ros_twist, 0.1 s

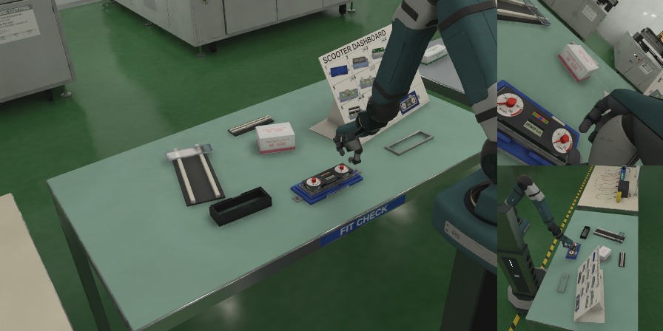R -7 -475 78, 0 0 -100, -17 -98 0, 15, tips 17 26 108, 17 69 111, 6 43 77. Base. Camera 858 376 871, -45 -70 -56, -82 57 -7

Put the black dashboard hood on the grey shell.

twist: {linear: {x: 0.000, y: 0.000, z: 0.000}, angular: {x: 0.00, y: 0.00, z: 0.00}}
gripper: {position: 0.067}
thumb: {thumb_x: -0.008, thumb_y: -0.134, thumb_z: 0.011}
index: {index_x: 0.028, index_y: 0.122, index_z: -0.006}
middle: {middle_x: 0.008, middle_y: 0.228, middle_z: 0.141}
cmd_vel: {linear: {x: 0.000, y: 0.000}, angular: {z: 0.00}}
